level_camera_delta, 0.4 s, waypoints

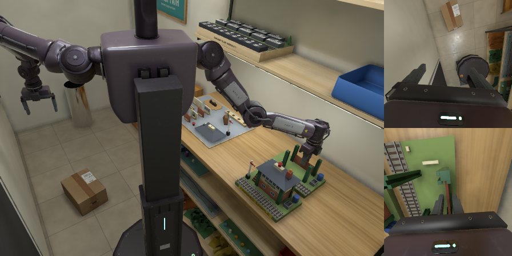R 602 877 958, 0 100 1, 81 -1 59, 20. L -689 732 1091, 0 100 0, 95 0 31, 110. Base. Camera 941, 3 59 81, 100 -5 0

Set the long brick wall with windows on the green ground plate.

R493432507502535490500 L500500500500500500500 B500500500
